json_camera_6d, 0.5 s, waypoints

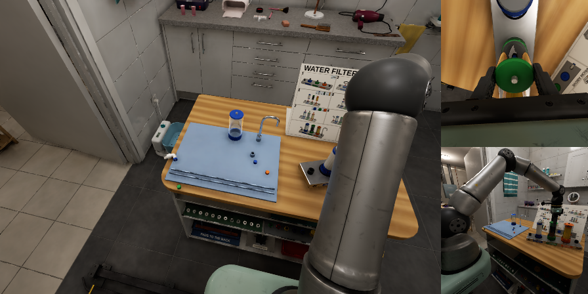R 497 -2 733, 0 64 77, -24 -74 62, 56. Base. Camera 712, 0 -64 -77
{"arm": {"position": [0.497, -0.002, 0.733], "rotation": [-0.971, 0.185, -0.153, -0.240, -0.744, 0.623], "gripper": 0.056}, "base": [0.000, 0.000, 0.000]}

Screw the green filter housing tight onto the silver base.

{"arm": {"position": [0.498, -0.002, 0.732], "rotation": [-0.676, -0.566, 0.472, 0.737, -0.518, 0.434], "gripper": 0.048}, "base": [0.000, 0.000, 0.000]}
